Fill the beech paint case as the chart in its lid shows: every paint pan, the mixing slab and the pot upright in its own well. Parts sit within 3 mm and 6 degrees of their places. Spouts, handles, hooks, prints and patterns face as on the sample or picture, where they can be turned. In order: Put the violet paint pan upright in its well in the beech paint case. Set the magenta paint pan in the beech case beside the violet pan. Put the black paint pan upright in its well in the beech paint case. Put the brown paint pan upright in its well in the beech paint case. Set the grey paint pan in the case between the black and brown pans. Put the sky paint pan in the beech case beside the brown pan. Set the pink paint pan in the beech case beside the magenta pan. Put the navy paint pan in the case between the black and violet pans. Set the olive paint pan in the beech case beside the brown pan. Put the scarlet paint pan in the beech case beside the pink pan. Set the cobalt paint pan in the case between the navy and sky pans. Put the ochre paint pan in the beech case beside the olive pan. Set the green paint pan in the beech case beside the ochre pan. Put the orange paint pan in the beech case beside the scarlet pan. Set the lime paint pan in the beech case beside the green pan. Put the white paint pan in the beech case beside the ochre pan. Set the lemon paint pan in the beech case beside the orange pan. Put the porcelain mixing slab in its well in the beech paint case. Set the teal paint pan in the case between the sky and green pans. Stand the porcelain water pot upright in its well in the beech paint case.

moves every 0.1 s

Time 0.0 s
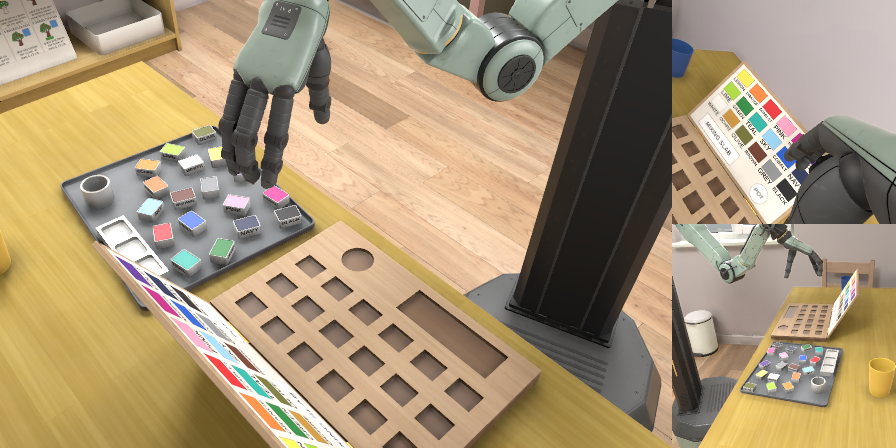C543 R487613404500600500453500412115t519487648i527625649m505626650r484626645e557613454

hold
B501500497
B504500490
B507500479
R499501500 B510500469
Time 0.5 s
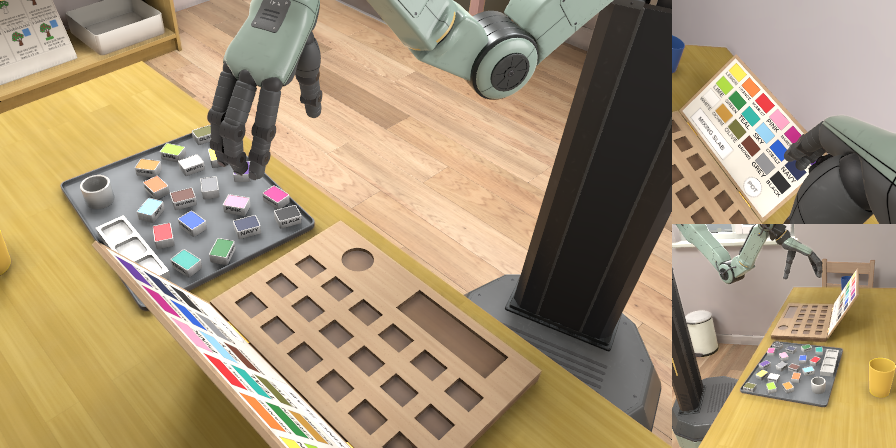C543 R482613408500600500450500414115t519487648i527625649m505626650r484626645e555613455

R498501501 B513499460
B516499452
B519499446
R500500500 B520499442
R500500500 B521499439
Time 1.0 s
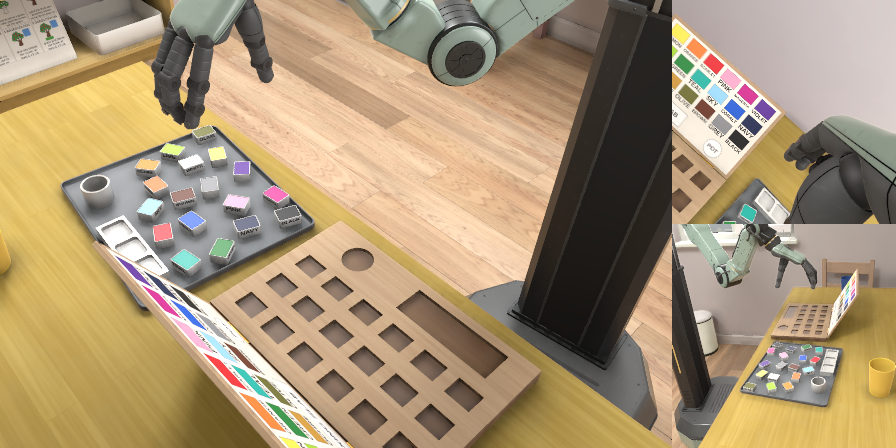C543 R462613433500600500433500425115t519487648i527625649m505626650r484626645e543613465

B522499438
B522499438
B520499439
B519499443
B517499449
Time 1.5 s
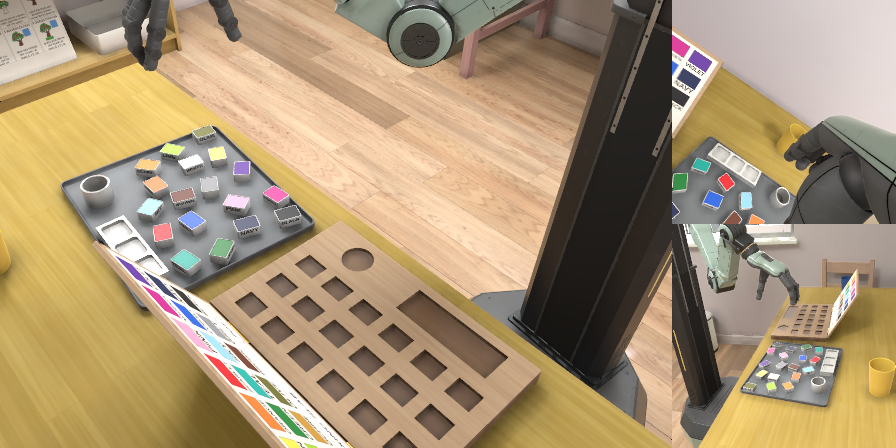C543 R445613466500600500418500442115t519487648i527625649m505626650r484626645e531613478

B515499456
B512499465
B509500474
R501499499 B506500484
R501499498
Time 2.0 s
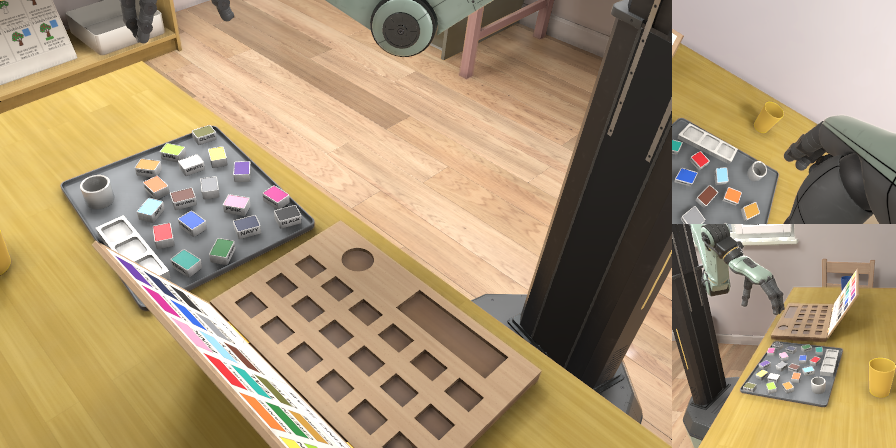C543 R440613482500600500413500451115t519487648i527625649m505626650r484626645e527613486

hold
hold
hold
hold
hold
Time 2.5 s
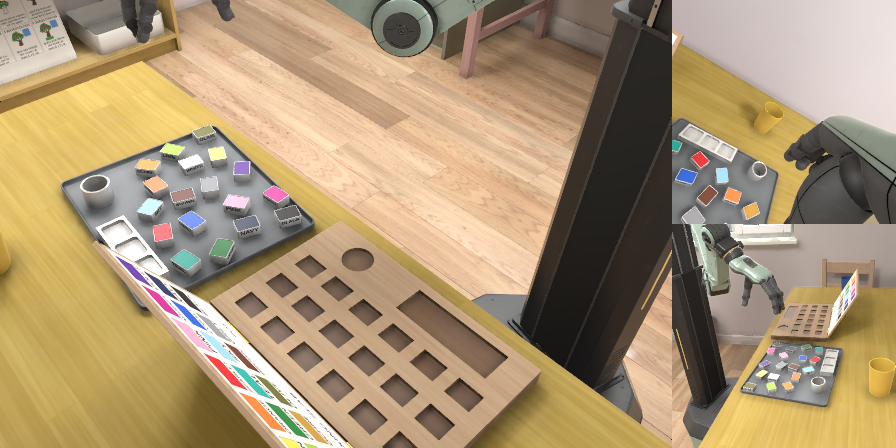C543 R440613482500600500413500451115t519487648i527625649m505626650r484626645e527613486

Ri499500500m500492500r500498500
Ri496500500m500469494r500477500
Ri494500499m501440472r501439484
Ri494500499m502438446r502426449
Rr502449438
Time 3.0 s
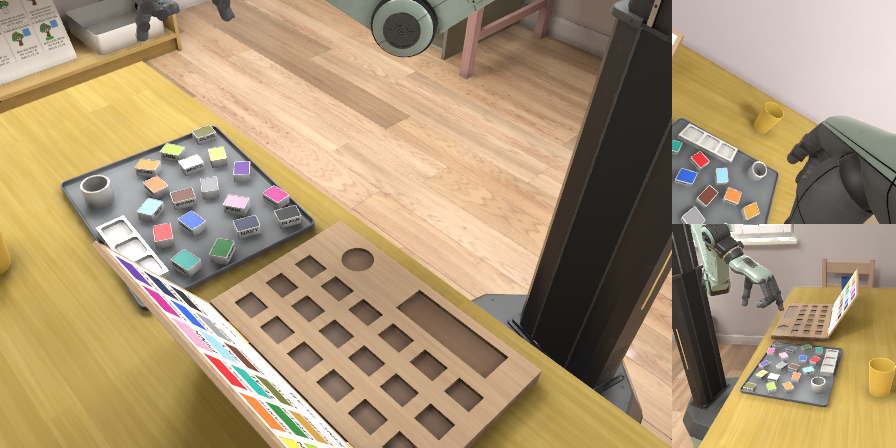C543 R440613482500600500413500451085t519487647i521625648m507559611r485554614e527613486

Rr502482451
Rm501497492r501498483
Rm501499493r501500494
hold
hold
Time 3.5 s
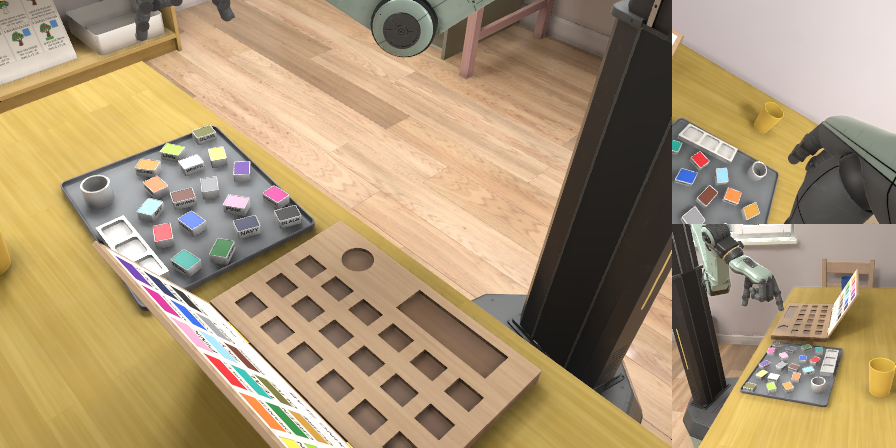C543 R440613482500600500413500451083t519487647i520625648m508553590r487548580e527613486

R503504499500501500500t500503501i499491502
R507509498500503500500t500506501i499487502
R511519498500506500500t500509501i500485501
R513529497500509500500t500510500i500488500
R516540497500511500500t500510500i500489500
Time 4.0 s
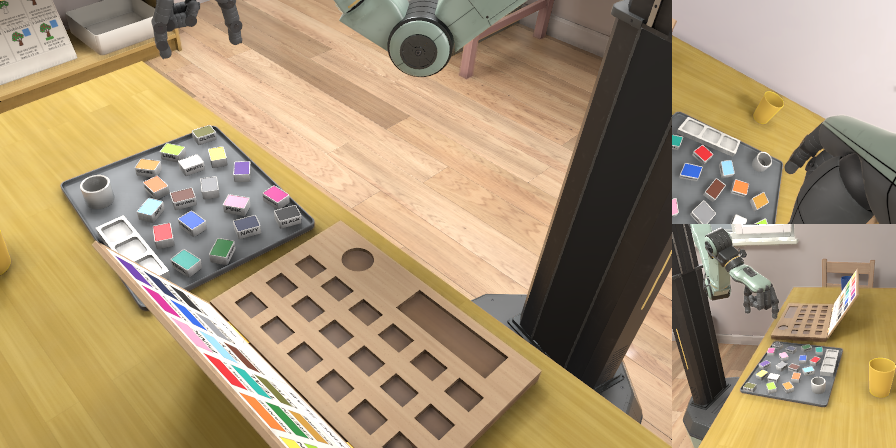C543 R445624481500600500408500461063t520498649i520607650m508552590r487548580e533621484

R517547496500513500500t500511500i500490500
R517550496500514500500t500511500i500489500
R517550497501513500500t500512500i500489500
R516549497501513500500t500511500i500489500
R513545497500512500500t500511500i500489500
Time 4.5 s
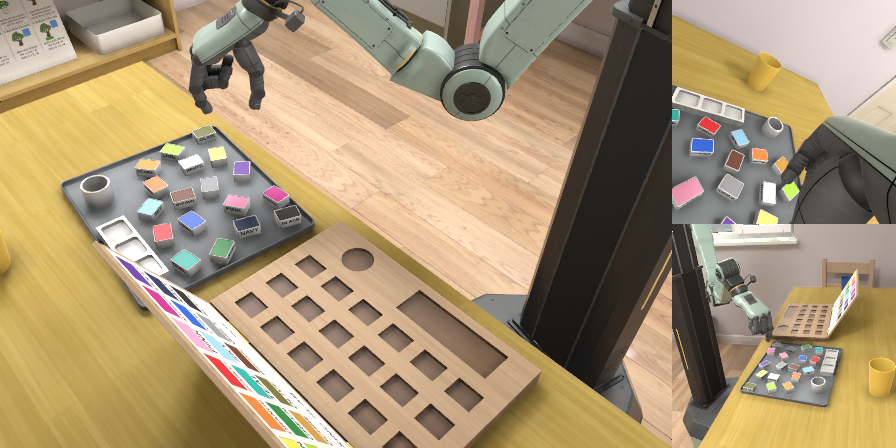C543 R455651479500600500401500486038t520514649i520590650m508552590r487548580e554636476

R510536498500510500500t500511500i500495500
R508526499500507500500t500510500i500496500
R504515499500504500500t500501500i500497500
R502507499t501511498i502484497m500500498r500500497
R500502499t500501500i500499500m499500500r500500499
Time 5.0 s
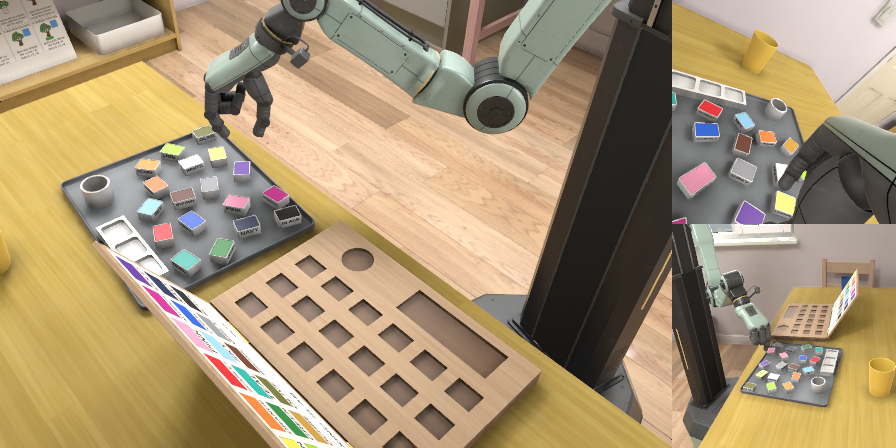C543 R457661478500600500400500495019t520527648i521578649m508552589r487548579e564641474

Rt500504500m500500501
Rm500500501r500500502
Rr500500501
hold
R500505500e501505500
R500513500e501514500
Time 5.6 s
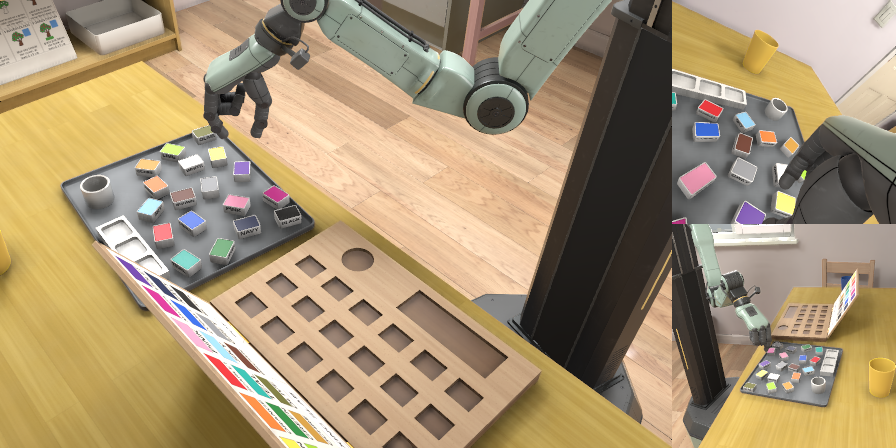C543 R457662478500600500400500495021t520528649i520584650m508552590r487548580e564642474

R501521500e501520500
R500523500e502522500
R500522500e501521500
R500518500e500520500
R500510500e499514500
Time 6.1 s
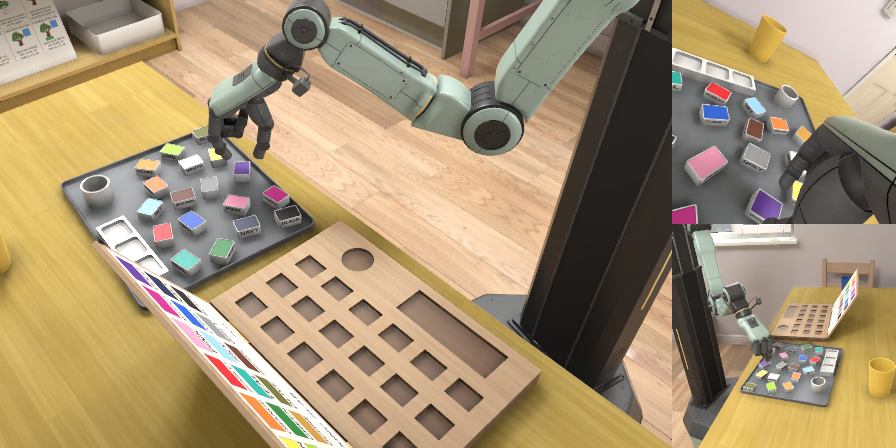C543 R457674478500600500400500495021t520528649i520584650m508552590r487548580e564653474

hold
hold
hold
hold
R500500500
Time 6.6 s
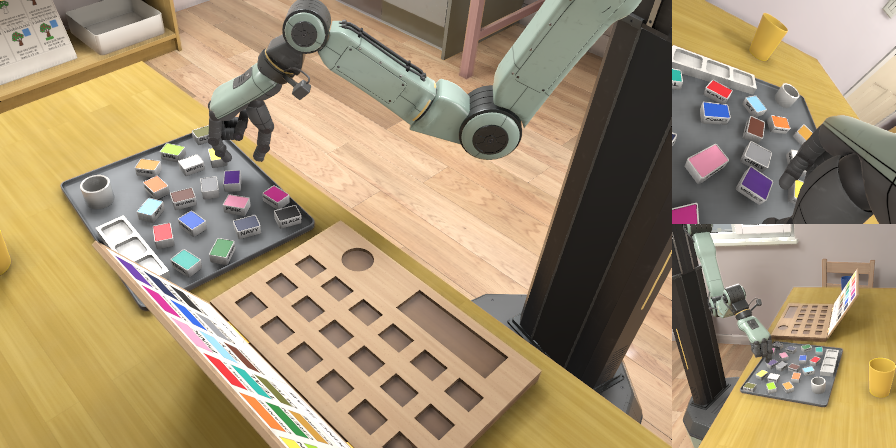C543 R457674478500600500400500495021t520528649i520584650m508552590r487548580e564654474

R500496500t500496500i500504500
R500493499501499500500t500495500i500505500
R500494499501495500500
R499498498502490500500
R498500497503485501500
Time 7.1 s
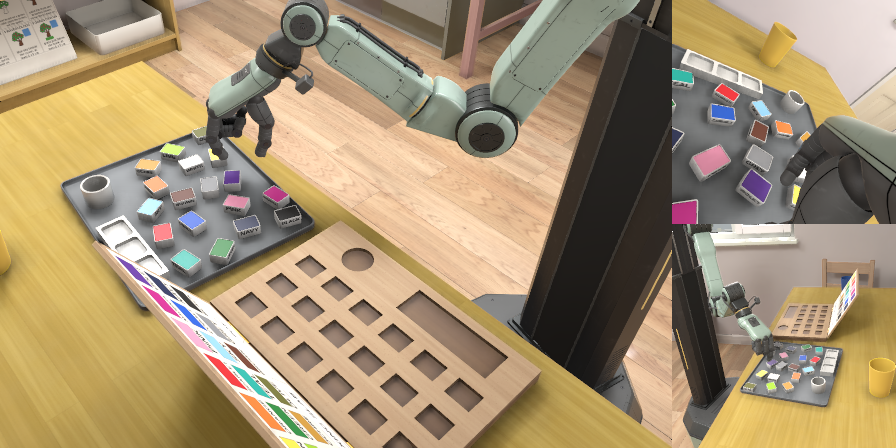C543 R457672478500600502401500487028t520523649i520589650m508552589r487548580e562653474

R498500496503483501500
R499500497503482501500
R499500497503481501500
R498500497502481501500
R498500496502482501500
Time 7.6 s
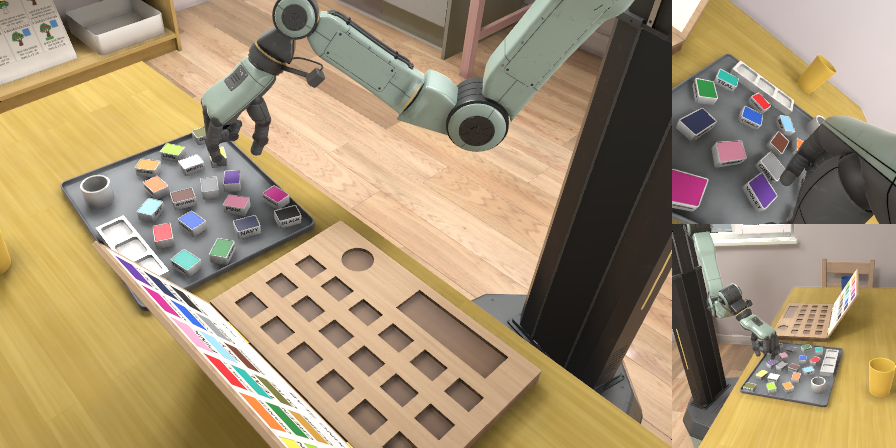C543 R456672476496600507413500451028t520523649i520589650m508552589r487548580e559652476

R499500496503482501500
R499500497503482502500
R499500497502482502500
R499501497502482502500
R499500497502482502500
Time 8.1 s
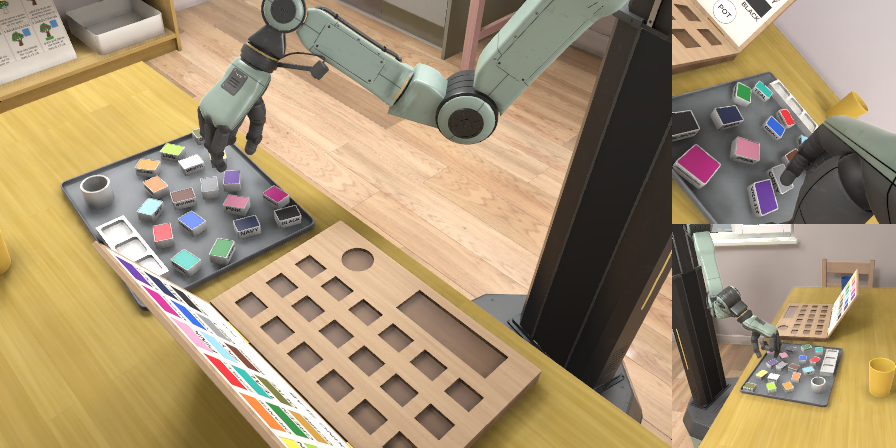C543 R455672474489599510435500424028t520523649i520589650m508552589r487548580e554649478

R499500497502481502500
R499500497501481503500
R499501497501482503500
R499501497501482503500
R499501498501482502500
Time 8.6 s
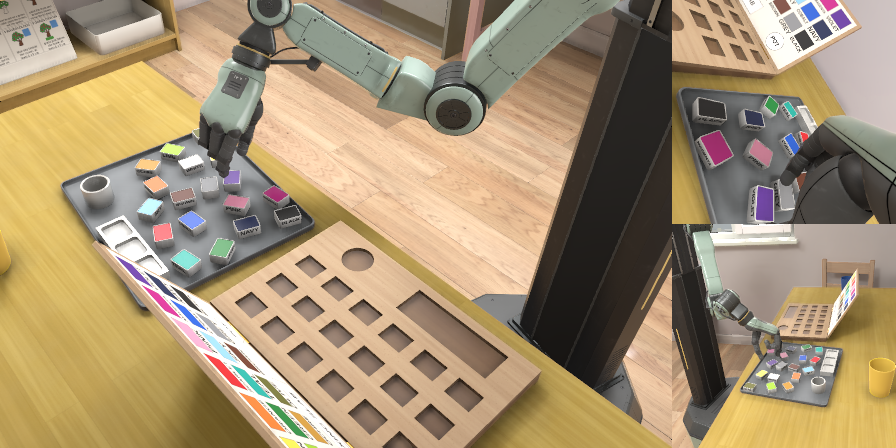C543 R454673473480598507466500406028t520523649i520589650m508552589r487548580e550647480

R499501498501482503500
R499502498501482503500
R500502499501483503500
R499502499500484502500
R500502499500487502500
